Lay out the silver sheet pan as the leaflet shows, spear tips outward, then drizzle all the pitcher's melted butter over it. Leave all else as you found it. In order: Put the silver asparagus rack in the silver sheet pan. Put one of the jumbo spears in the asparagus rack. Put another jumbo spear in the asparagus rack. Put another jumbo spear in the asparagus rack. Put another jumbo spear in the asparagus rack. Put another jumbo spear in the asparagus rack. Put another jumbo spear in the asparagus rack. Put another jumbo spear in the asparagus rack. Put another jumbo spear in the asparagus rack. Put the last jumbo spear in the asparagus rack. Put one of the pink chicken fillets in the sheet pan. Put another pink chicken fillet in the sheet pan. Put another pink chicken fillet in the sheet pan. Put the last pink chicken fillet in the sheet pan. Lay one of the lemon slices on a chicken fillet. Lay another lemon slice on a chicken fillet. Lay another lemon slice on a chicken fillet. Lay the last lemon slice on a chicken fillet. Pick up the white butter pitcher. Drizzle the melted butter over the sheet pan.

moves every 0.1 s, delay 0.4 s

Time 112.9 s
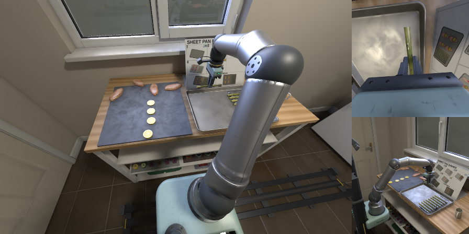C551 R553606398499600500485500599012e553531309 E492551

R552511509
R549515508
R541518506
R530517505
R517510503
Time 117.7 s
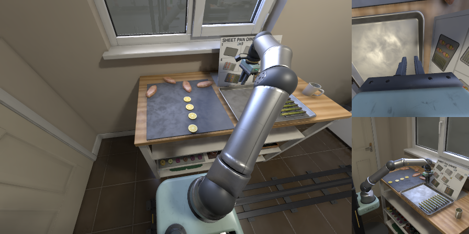C551 R602606406501600500485500599019e572549321 E492551

R495500502500508500540
R490500504500516500540
R488500504500519500540
R489500504500519500540
R489499504500518500540
R488499505500518500540
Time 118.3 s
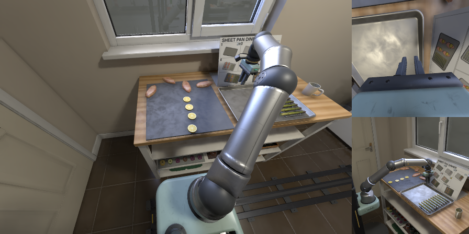C551 R601606407500600500489500599019e571549321 E492551

R489500505500519500519
R489500505500519500500
R488500504500518500500
R489499504500518500500
R489499504500519500500
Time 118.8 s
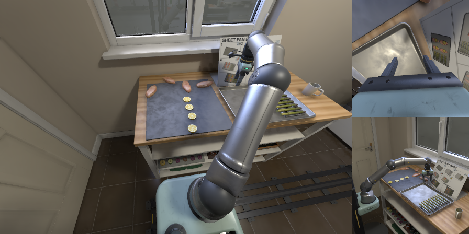C551 R595606409500600500525500597071e567548323 E492551

R489500504500519500500
R488500504500518500500
R489500504500518499500
R488499504500518500500
R488499505500518500500
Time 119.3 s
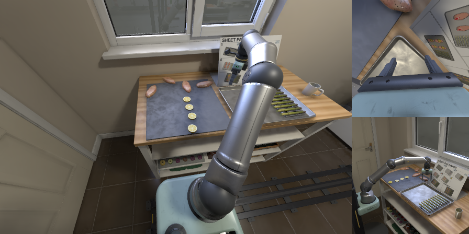C551 R589606411500600500558500582078e563548325 E492551

R489500505500519500500
R489500504500519500500
R489500504500518500500
R488500504500518500500
R489500504500518500500
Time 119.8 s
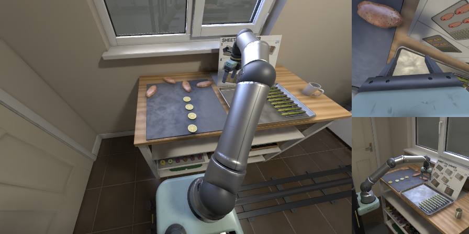C551 R582605414500600500582500557078e558548326 E492551

R489499504500519500500
R488500505500519500500
R488500505500518500500
R489500504500518500500
R489500504500519500500
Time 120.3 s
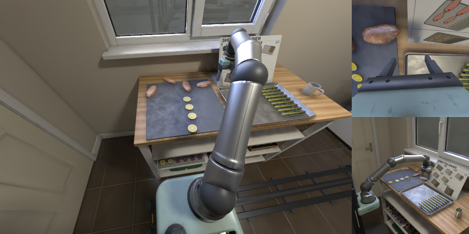C551 R576605416500600499597500524078e554548328 E492551

R489501504500519500500
R489501504500518500500
R489500504500518500500
R488500505500518500500
R489500505501518500500
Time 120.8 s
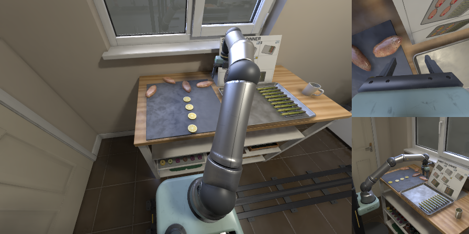C551 R570605418500600499599500488078e550549330 E492551

R489501504501519500500
R488501504500519500500
R488501504500518500500
R489501504500518500500
R490501504500519500500
